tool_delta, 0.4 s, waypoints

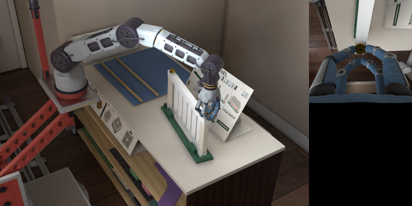R 230 1137 1486, 0 100 0, 87 0 49, 19, tips 17 -17 146, 18 18 146, -18 5 145, -18 -4 146. Base. Camera 1404, 0 58 81, 100 0 0

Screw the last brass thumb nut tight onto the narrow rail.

R500498500500500515485t501514495i500479492m500481490r500520489 B500500499
